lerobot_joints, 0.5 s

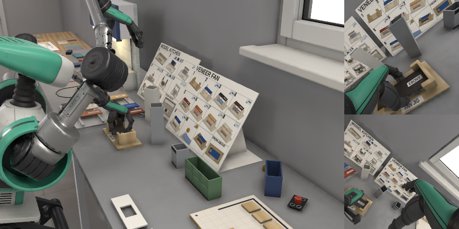R joints 149 8 -70 73 -89 113 -113, 428 49 405, 0 0 -100, 100 0 0, 96, tips 15 -12 123, 21 106 124, 4 106 125, -13 107 122, -28 104 102. L joints -6 122 23 140 71 -51 78, 449 193 29, -2 -4 -100, -100 2 2, 44, tips 15 -18 124, 24 -77 125, 7 -77 125, -10 -43 56, -22 -42 51. Torso joints 149. Base. Camera 16 -1181 685, 40 83 -38, 90 -44 -1
{"right_j1.pos": 148.9, "right_j2.pos": 7.7, "right_j3.pos": -69.5, "right_j4.pos": 73.3, "right_j5.pos": -88.9, "right_j6.pos": 112.7, "right_j7.pos": -112.9, "right_grip.pos": 100, "right_thumb_x.pos": 14.9, "right_thumb_y.pos": -12.0, "right_thumb_z.pos": 123.1, "right_index_x.pos": 21.1, "right_index_y.pos": 105.6, "right_index_z.pos": 124.2, "right_middle_x.pos": 3.9, "right_middle_y.pos": 106.3, "right_middle_z.pos": 125.3, "right_ring_x.pos": -12.6, "right_ring_y.pos": 106.7, "right_ring_z.pos": 121.6, "right_little_x.pos": -28.2, "right_little_y.pos": 104.4, "right_little_z.pos": 102.2, "left_j1.pos": -6.0, "left_j2.pos": 121.8, "left_j3.pos": 22.9, "left_j4.pos": 140.3, "left_j5.pos": 71.5, "left_j6.pos": -50.8, "left_j7.pos": 78.0, "left_grip.pos": 46, "left_thumb_x.pos": 15.2, "left_thumb_y.pos": -17.8, "left_thumb_z.pos": 124.3, "left_index_x.pos": 23.8, "left_index_y.pos": -76.9, "left_index_z.pos": 125.4, "left_middle_x.pos": 6.6, "left_middle_y.pos": -76.9, "left_middle_z.pos": 124.9, "left_ring_x.pos": -10.0, "left_ring_y.pos": -43.2, "left_ring_z.pos": 55.9, "left_little_x.pos": -21.8, "left_little_y.pos": -41.7, "left_little_z.pos": 50.8, "t1.pos": 149.4, "forward.pos": 0.0, "left.pos": 0.0, "turn_left.pos": 0.0}

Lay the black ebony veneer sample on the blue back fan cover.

{"right_j1.pos": 148.9, "right_j2.pos": 7.7, "right_j3.pos": -69.5, "right_j4.pos": 73.2, "right_j5.pos": -88.9, "right_j6.pos": 112.7, "right_j7.pos": -112.9, "right_grip.pos": 100, "right_thumb_x.pos": 14.9, "right_thumb_y.pos": -12.0, "right_thumb_z.pos": 123.1, "right_index_x.pos": 21.1, "right_index_y.pos": 105.6, "right_index_z.pos": 124.3, "right_middle_x.pos": 3.9, "right_middle_y.pos": 106.3, "right_middle_z.pos": 125.3, "right_ring_x.pos": -12.6, "right_ring_y.pos": 106.7, "right_ring_z.pos": 121.6, "right_little_x.pos": -28.2, "right_little_y.pos": 104.3, "right_little_z.pos": 102.2, "left_j1.pos": -5.6, "left_j2.pos": 121.9, "left_j3.pos": 23.1, "left_j4.pos": 140.1, "left_j5.pos": 72.3, "left_j6.pos": -51.0, "left_j7.pos": 77.4, "left_grip.pos": 50, "left_thumb_x.pos": 15.2, "left_thumb_y.pos": -16.5, "left_thumb_z.pos": 124.4, "left_index_x.pos": 24.1, "left_index_y.pos": -79.3, "left_index_z.pos": 125.6, "left_middle_x.pos": 6.2, "left_middle_y.pos": -79.2, "left_middle_z.pos": 125.1, "left_ring_x.pos": -10.1, "left_ring_y.pos": -43.5, "left_ring_z.pos": 55.8, "left_little_x.pos": -21.2, "left_little_y.pos": -41.3, "left_little_z.pos": 50.7, "t1.pos": 149.3, "forward.pos": 0.1, "left.pos": 0.0, "turn_left.pos": 0.0}
